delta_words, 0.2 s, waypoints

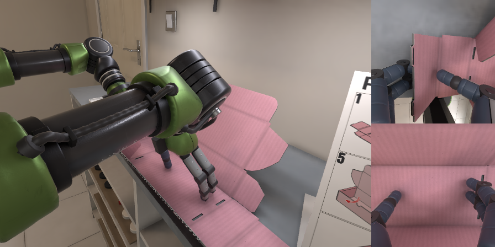R 16 293 366, 22 96 17, 69 -3 -72, 106, tips 0 -62 146, 12 60 146, -12 61 146. L -128 291 534, 29 96 -1, 58 -18 -80, 12, tips 0 14 130, 12 -18 131, -12 -13 131. Base. Camera 313, 2 42 91, 100 -5 0

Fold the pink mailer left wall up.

R left 1 down 10 near 1 tipnear 2 tipright 1 open 3t500497500i500500500m500500501 L right 2 near 1 tipaway 1 tipright 1 close 4t500495500i500499500m500500499 B500500500
